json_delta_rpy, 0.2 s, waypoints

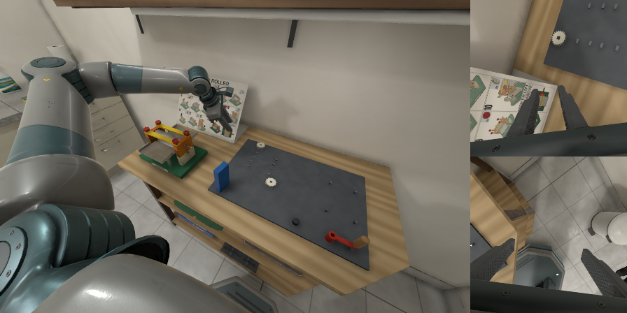R 405 -445 185, 0 0 -100, -69 -72 0, 128. L 660 368 142, 48 -14 -87, -81 -44 -38, 37. Base. Head 29 44. Camera 125 39 546, 63 35 -70, 49 -87 0

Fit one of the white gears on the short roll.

{"right": {"position": {"x": 0.1, "y": 0.2, "z": -0.1}, "rotation": {"roll": 0.1, "pitch": 0.0, "yaw": 0.0}}, "left": {"position": {"x": 29.5, "y": -53.2, "z": -25.8}, "rotation": {"roll": -14.0, "pitch": -0.7, "yaw": 18.7}}, "base": {"forward": -0.1, "left": 0.1, "turn_left": 0.0}, "head": {"pan": -0.1, "tilt": 0.0}}
